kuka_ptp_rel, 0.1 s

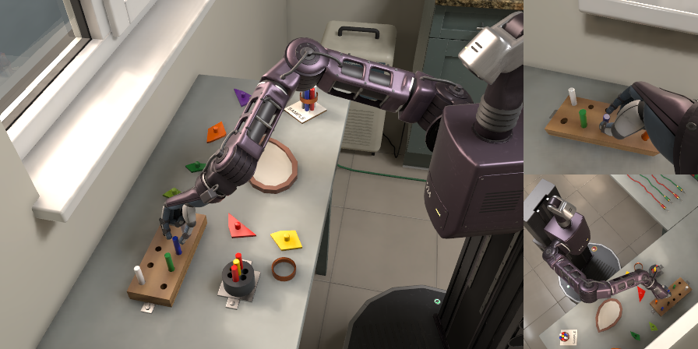R joints 111 17 -119 85 63 -51 125, 645 12 77, 25 45 -86, 87 -49 0, 8, tips 13 25 104, 13 55 105, 5 36 61, -8 34 55, -18 33 50. Torso joints 546. Base. Camera 477 672 874, -1 -72 -70, -100 7 -5

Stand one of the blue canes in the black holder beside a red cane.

PTP_REL {A1 0.01, A2 0.01, A3 -0.01, A4 0.05, A5 -0.04, A6 -0.01, A7 0.05}
GRIP(6.2)
SET_thumb({thumb_x 0.1, thumb_y 2.0, thumb_z -0.3})
SET_index({index_x 0.1, index_y -1.5, index_z -0.3})
SET_middle({middle_x 0.2, middle_y -0.1, middle_z -1.6})
SET_ring({ring_x 0.2, ring_y -0.1, ring_z -1.5})
SET_little({little_x 0.6, little_y 0.1, little_z -1.1})
